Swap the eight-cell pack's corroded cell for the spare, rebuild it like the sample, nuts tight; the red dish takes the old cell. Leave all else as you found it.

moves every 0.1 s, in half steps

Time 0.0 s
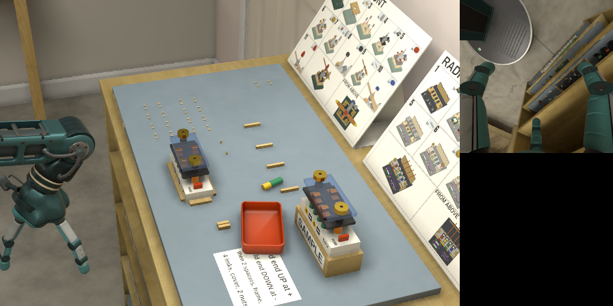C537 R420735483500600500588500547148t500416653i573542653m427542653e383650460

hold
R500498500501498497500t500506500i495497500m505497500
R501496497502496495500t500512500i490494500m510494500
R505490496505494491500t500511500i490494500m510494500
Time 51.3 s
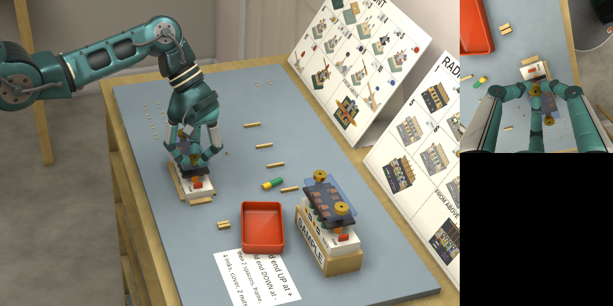C537 R487699511499600500410500544017t500482653i514508652m486508652e414644486

R498500501502390499500
R498498501502398499500
R499498503502434499500
R499500503502474499500
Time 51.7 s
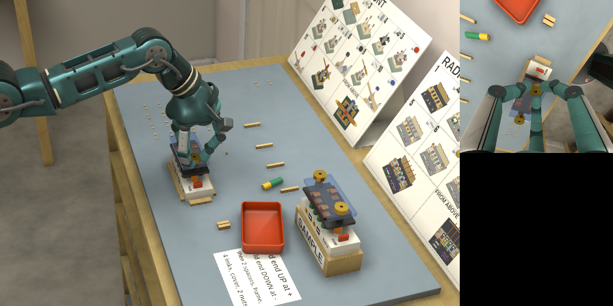C537 R487699510500600500403500477017t500482653i514508652m486508652e409647480

hold
hold
Rt500510496i490493495m510493495
R498502501499502503500t500504498i496497498m504497498
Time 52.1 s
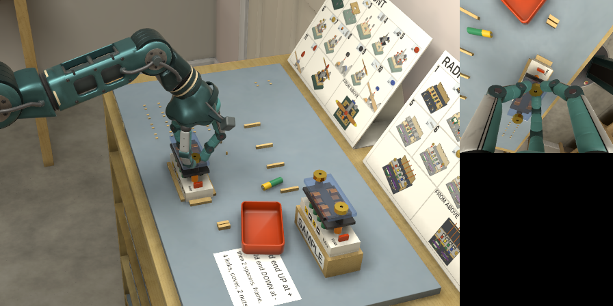C537 R487699511501600500403501475018t500482653i515508652m486508652e409647479

R499502503499508503500t500499500i501500500m499500500
R499500503500518500500t500499500
R499500503500552500500t500499500i501501500m498501500
R498500501499588503500t500498500i501501500m498501500
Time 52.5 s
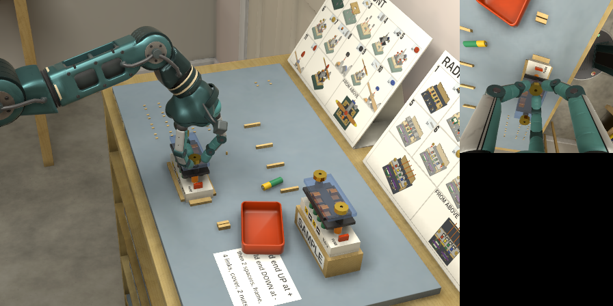C537 R487699511500600501400500502022t500480653i517510653m484509652e410646481

R500500500498606501500t500495500i504502500m495503500
R502500499497610499500t500495499i504502500
R503500501500612500500
R503500501500612500500t500500499i502501500m498501500
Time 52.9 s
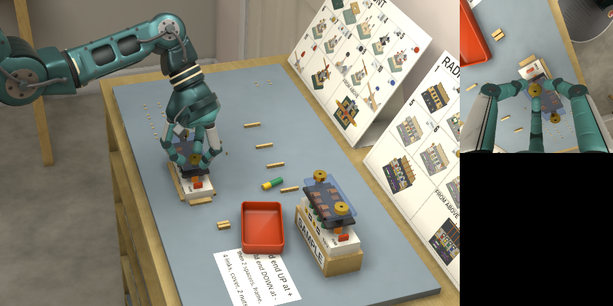C537 R487699511500600501433499574032t500474652i520512653m480512652e417641488

R503500501500612500500t500501500
R503500501500612500500
R503498501498612501500
R502498499498608501500
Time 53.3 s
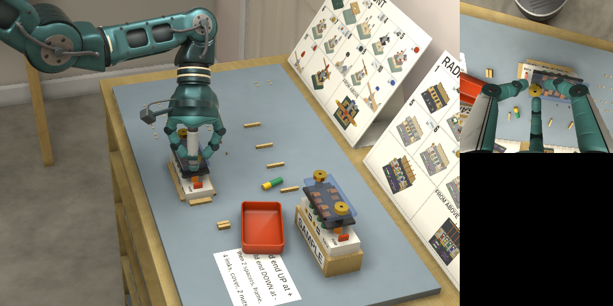C537 R487699511500600500510500600032t500475652i521512653m479512652e430630496

R501498497498570501500
R499500498500526500500
R499500498500504500500
hold
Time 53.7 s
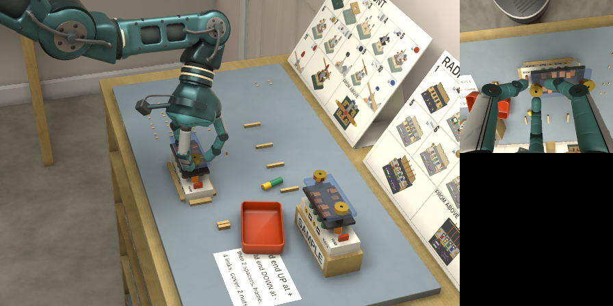C537 R487699511500600500531500595032t500475652i521512653m479512652e436625497

hold
Rt500502500i498499500m502499500
R501500502500498500500t500508500i493496500m507496500
R500500500500494500500t500505500i497498500m503498500
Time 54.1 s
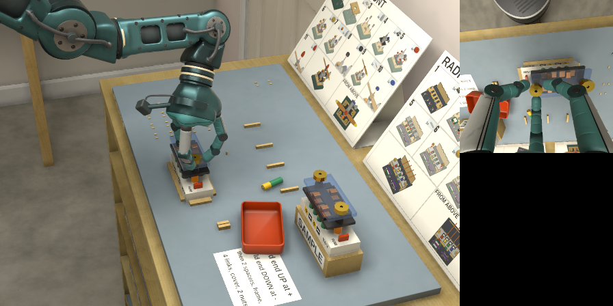C537 R487699511500600500530500595027t500478653i519511653m481511653e436625497

R498500501502482499500t500505498i494496497m506497497
R498500501502446499500t500507496i490494495m509495495
R498500501500410500500t500508496i489494494m511494494
R498500501500392500500t500508497
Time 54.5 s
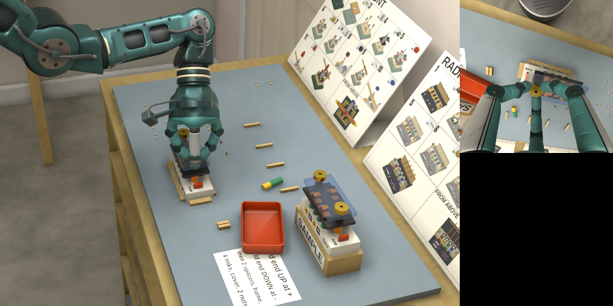C537 R487699511500600500483500599018t500482651i514508651m485509651e429632495

R498498501500388500500t500509496i489494494m511493494
R498498501500388500500
R498500501499386498500
R498500501501388497500
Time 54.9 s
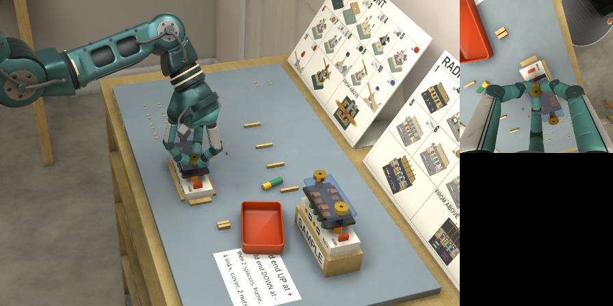C537 R487699510499600499415500553018t500482651i514508651m485509651e416642488

R496498502502388499500
R496498502502390499500
R498500501502396499500
R501500502502432499500
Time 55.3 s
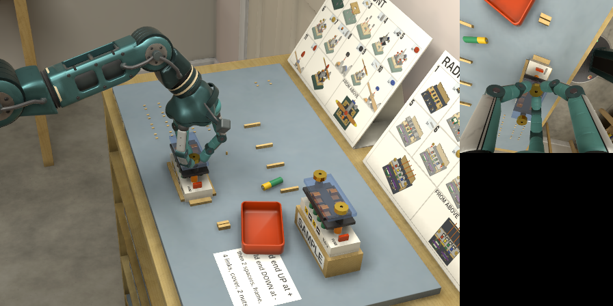C537 R487699510500600500402500480018t500482651i514508651m485509651e409646480

hold
Rt500507497i491495496m508495496
R499498503500500500500t500505498i493496497m506496497
Rt500506498i492495496m507495497
Rt500508496i489493494m509494495
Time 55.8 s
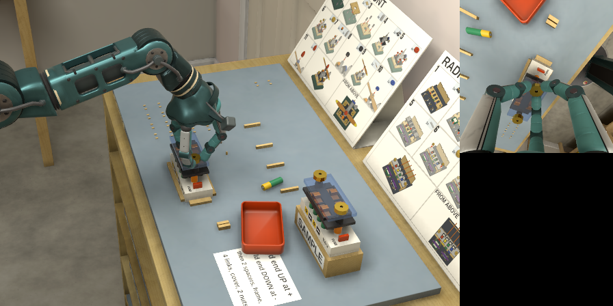C537 R487699511500600500403500475019t500482652i515509651m485509651e409647480

R498496501t500509496i489493494m510493495
R498492501i489493494m510493495
R498492501t500507497i491494495m508494496
Rt500505498i493495497m506495497
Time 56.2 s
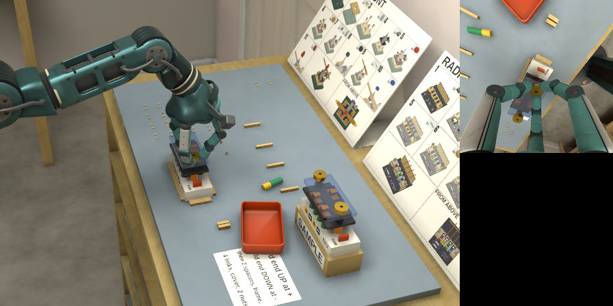C537 R486698511500600500403500475018t500482652i514508651m485509652e409647480

Rt500506498i492495496m508494496
Rt500508497i490494495m510494495
Rt500507497i492495496m508494496
R500502500t500502499i497498499m503498499
R500506500500502500500t500499500i501500500m499500500
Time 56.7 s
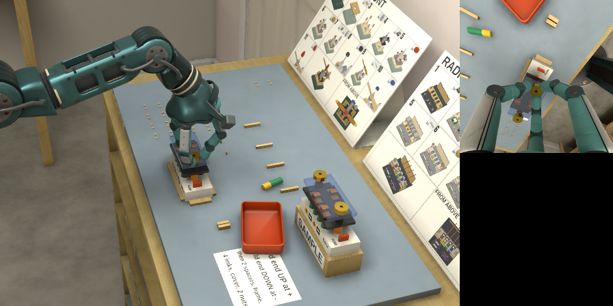C537 R487698511500600500403500475020t500481652i515509652m484509652e409647480

R500506500500506500500t500499500i501501500m499501500
R500502500500514500500t500498500i501501500m498501500
R498502501500546500500t500497500i501501500m497502500
R498502501501584502500t500497500i502501500m497502500
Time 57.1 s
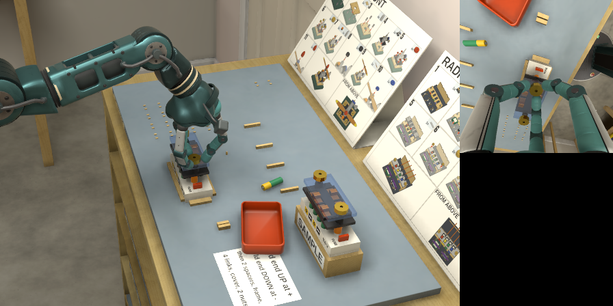C537 R486699511500600500400500500025t500478652i517510652m482510652e410646481

R501500502500604500500i502501499
R503498501499612498500i502501500m498501500
R503500501500612500500t500499500i502501500
R503500501500612500500
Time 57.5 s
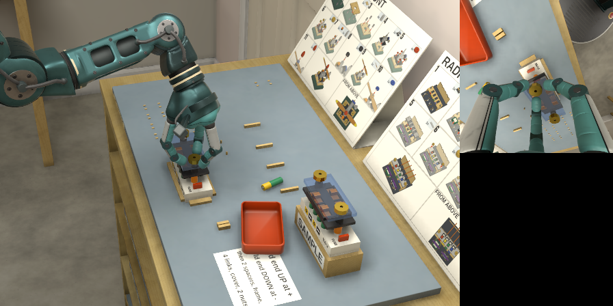C537 R487699511500600501432499573029t500477652i519511652m480512652e417642488

R503498501498612501500t500499500i502501500m499501500
R503498501498612501500
R503498501500612500500
R502500499500610500500
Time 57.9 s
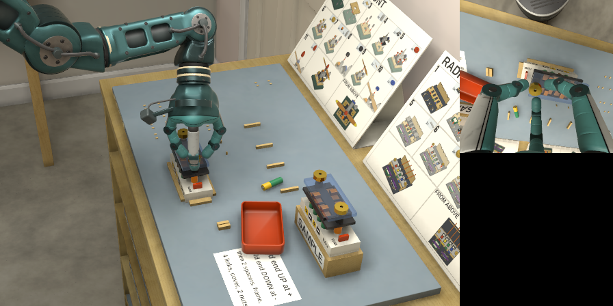C537 R487699511500600500508500600032t500476652i521512652m479512652e430631496

R501498497498574501500
R499498498498530501500
hold
hold
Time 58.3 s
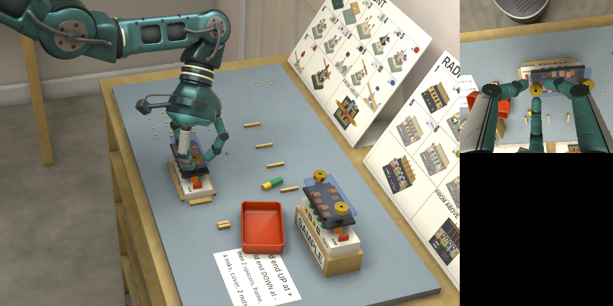C537 R487699511500600499531501595032t500476652i521512652m479512652e436625497

Rt500501500
R500500500502496499500t500507500i495497500m505497500
R500500500502492499500t500510500i491495500m509495500
R499502498500484500500t500502499i496498499m504498499
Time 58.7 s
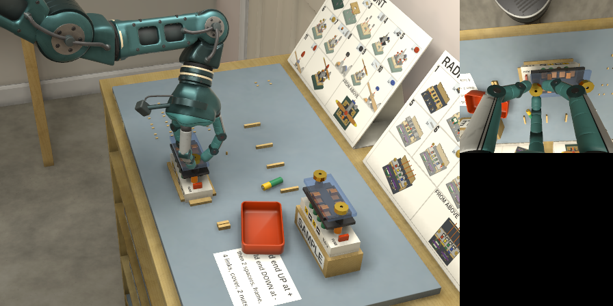C537 R487699510500600500527500596020t500482653i516509652m484509652e435626497

R501500502500448500500t500504497i494496496m506496496
R499500503500410500500t500508495i490494494m510494494
R498500501500392500500t500505497i495497497m505497497
R497498499500388500500t500506497i495497497m505497497
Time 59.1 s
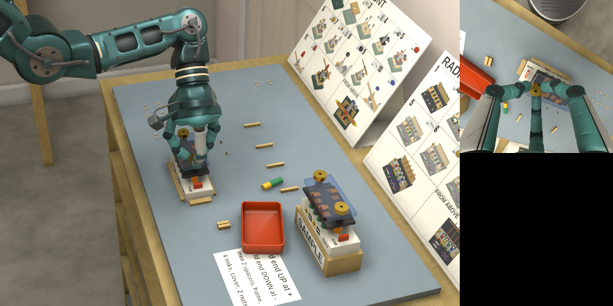C537 R487699511499600500463499593019t500481651i515509651m486508650e426635494

R497498499500386500500t500507497i494496497m506496497
R497498499500386500500t500508497i492495496m508495496
R497498499501388497500
R497498499501390497500i492495496m507495496
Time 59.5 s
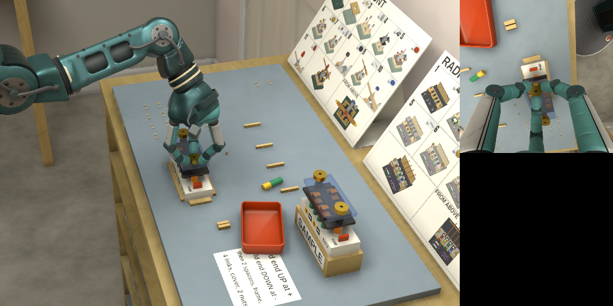C537 R487699511500600500406500535018t500482651i515509651m486508650e414644486

R497500499500390500500i492495496m507495496
R499500498500396500500i492495496m507495496
R500498500501432497500
R500498500
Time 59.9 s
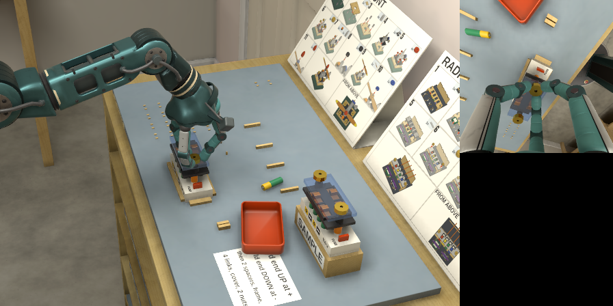C537 R486699511500600500403500477018t500482651i515509651m486508650e409647480

R500498500500496500500t500506497i494496497m505496497
Rt500504498i497497498m503497498
Ri497497498m503497498
R500494500i496496498m503497498
